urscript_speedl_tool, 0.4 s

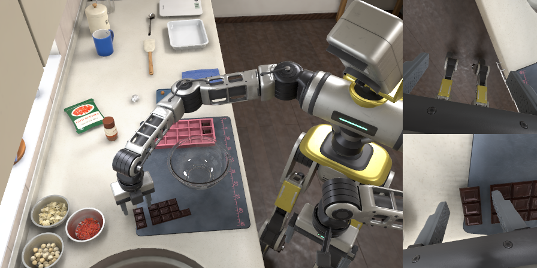R -191 973 607, 0 100 0, 91 0 41, 61. L 250 783 375, 0 100 0, -83 0 56, 110. Base. Camera 1011, 0 73 68, 100 0 0

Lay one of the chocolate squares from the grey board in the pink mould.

speedl(in_tool([0.005, 0.001, -0.001, 0.00, 0.00, 0.23]), a=5) # right
rq_move(125) # right
speedl(in_tool([0.000, 0.000, 0.000, 0.00, 0.00, 0.00]), a=5) # left
rq_move(0) # left
set_base([0.000, 0.000, 0.000])
